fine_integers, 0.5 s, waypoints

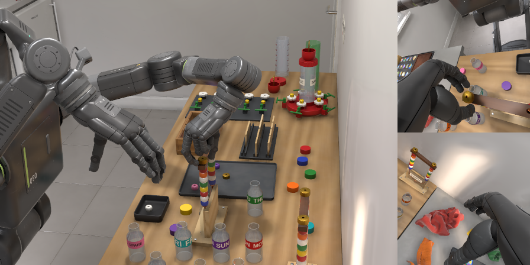R 437 -303 432, 0 0 -100, 100 0 0, 96, tips 15 -12 123, 21 106 124, 4 106 125, -13 107 122, -28 104 102. L 488 66 246, 0 1 -100, 80 60 0, 30, tips 14 -24 125, 24 -69 125, 6 -69 125, -10 -40 62, -21 -39 56. Base. Camera 745 -1080 914, -20 87 -46, 98 20 -5
43652,-30343,43170,-22210,-22217,20,9600,1495,-1203,12306,2111,10564,12424,395,10632,12533,-1254,10668,12163,-2815,10435,10223,48833,6616,24602,-14038,-28094,-81,2990,1448,-2417,12470,2382,-6931,12524,642,-6883,12544,-1011,-4015,6167,-2136,-3924,5591,0,0,0

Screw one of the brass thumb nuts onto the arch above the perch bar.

43616,-30248,43213,-22214,-22221,31,9600,1492,-1200,12307,2112,10562,12425,393,10631,12533,-1256,10666,12164,-2816,10434,10224,48759,6739,24612,-163,-31399,-85,2930,1458,-2441,12482,2382,-6916,12576,638,-6850,12543,-1004,-4006,6471,-2145,-3922,5848,-3,3,-1
